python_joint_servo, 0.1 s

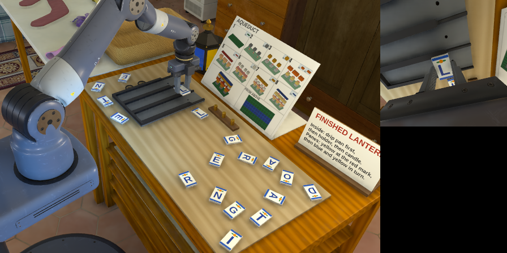R joints -9 63 56 0 62 -76, 640 87 74, -2 -1 -100, 99 -10 -2, 34. Torso joints 539. Base. Camera -203 -763 878, 56 53 -64, 72 -69 6
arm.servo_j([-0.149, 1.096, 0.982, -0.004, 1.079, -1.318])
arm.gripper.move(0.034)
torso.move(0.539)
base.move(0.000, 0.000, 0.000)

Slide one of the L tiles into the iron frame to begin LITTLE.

arm.servo_j([-0.218, 1.163, 0.841, 0.003, 1.148, -1.243])
arm.gripper.move(0.000)
